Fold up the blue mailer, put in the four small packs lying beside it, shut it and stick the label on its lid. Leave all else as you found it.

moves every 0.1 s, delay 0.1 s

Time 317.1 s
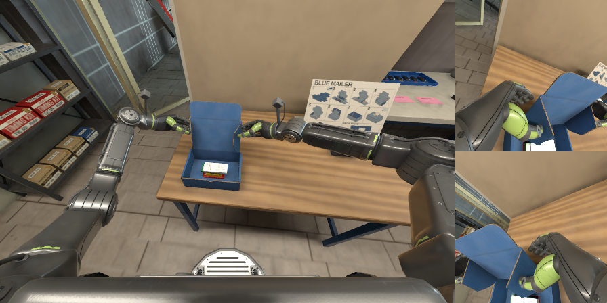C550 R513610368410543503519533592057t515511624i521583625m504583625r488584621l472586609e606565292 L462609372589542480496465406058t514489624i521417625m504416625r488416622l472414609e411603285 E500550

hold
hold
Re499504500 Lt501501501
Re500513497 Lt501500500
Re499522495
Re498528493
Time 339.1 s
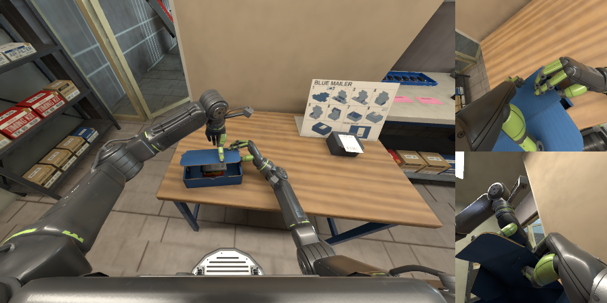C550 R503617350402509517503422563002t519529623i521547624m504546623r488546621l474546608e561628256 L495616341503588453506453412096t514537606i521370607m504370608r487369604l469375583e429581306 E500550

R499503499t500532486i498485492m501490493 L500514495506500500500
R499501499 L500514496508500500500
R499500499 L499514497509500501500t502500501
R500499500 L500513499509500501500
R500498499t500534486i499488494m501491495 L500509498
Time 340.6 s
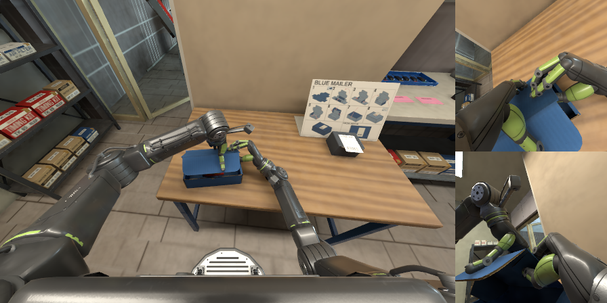C550 R503617350402510517503423564003t517527623i522545624m504545623r488546621l474546608e561628255 L495623342502596473507473404096t516537606i522379616m504377616r488381615l472387596e425585303 E500550

L498501501503499501500
Ri496493497 L497500503503500501500
L497500503503500500500
L498499503503500500500
Ri497490495
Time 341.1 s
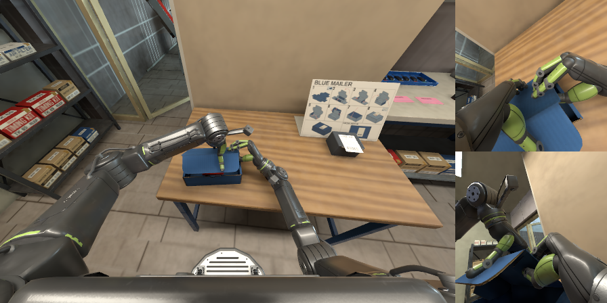C550 R503618350402510517503423564003t516527623i522545624m504545623r488545621l474546608e561628255 L495623344502597478507478403096t515536607i521381616m504378615r488382615l472386595e424586303 E500550

L498500501
Rt499534486i497488494
hold
hold
Ri497489495
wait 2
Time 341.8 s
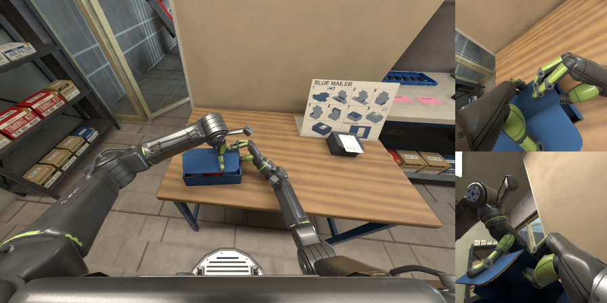C550 R503617350402510517503423563003t516528623i520545624m504545623r488546621l474546608e561628255 L495623344502598478507478403096t516536607i521381616m504378615r488382615l472386595e424586303 E500550

Ri498488494m501490493l501499499
hold
hold
Rt498533486i499486493
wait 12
Rt498533486i499486493r501495498l500499499
hold
L499498500500501500500
L500495501500503500500
L499494502501503500500
L498495502503502501500
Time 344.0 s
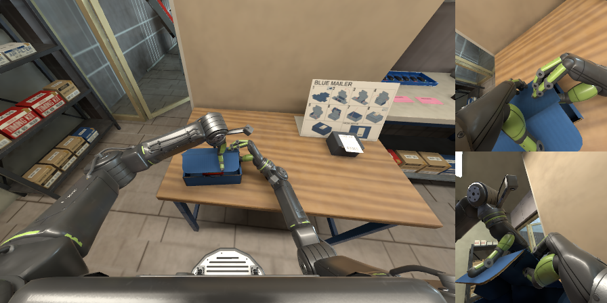C550 R503617350402510517503423564003t515528623i520546624m504546623r487546621l473547608e561628255 L495622344502598478505478403096t516535607i521381616m504378615r488382615l472386595e424585303 E500550

L498496501504501501500
L497497501504500500500
L497498501504500500500
L497499502503500500500t499495504i500502501m500501501r500502501l500501501
L497499502503500500500
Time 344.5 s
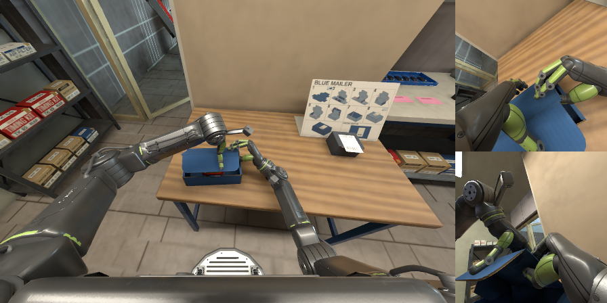C550 R503617350402510517503423564003t515528623i520546624m504546623r487546621l473546608e561628255 L494620345501599484504484401096t517535607i521381616m504378615r488382615l472386595e422585303 E500550

L497499502503500500500
hold
Rt497533486m501489493l502498500 L498499501502500501500
L497499501
L497499501502500500500t498496502
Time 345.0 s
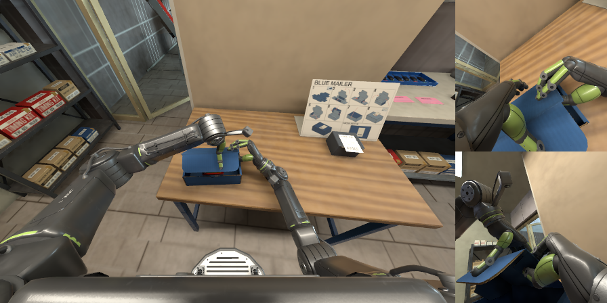C550 R503617350402510517503423564002t515528623i520546624m504546623r487546621l473546608e561628255 L494620346500599487504487401096t517534609i521383616m504379616r488384616l472387596e422585303 E500550

L498499501502500500500
L498499501503500500500
hold
hold
L498500500
